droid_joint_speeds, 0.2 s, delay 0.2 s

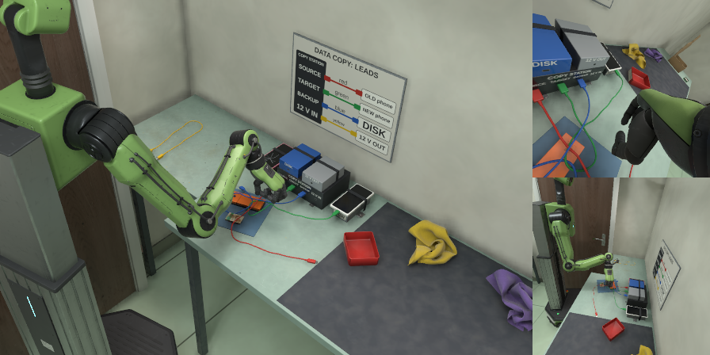R joints 13 30 101 -111 72, 448 -399 97, -10 12 -99, 17 -97 -14, 6, tips 18 32 106, 18 62 108, 7 44 74, -10 40 66. Torso joints 760. Base. Camera -711 -1028 1305, 67 37 -65, 49 -87 1

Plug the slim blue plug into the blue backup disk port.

[0.19, -0.31, -0.27, 0.21, -0.85, 0.94, 0.000, 0.000, 0.000, 0.000, 0.000, 0.000, 0.000, 0.000, 0.000, 0.000, 0.000, 0.000, 0.000, 0.000, 0.000, 0.00]
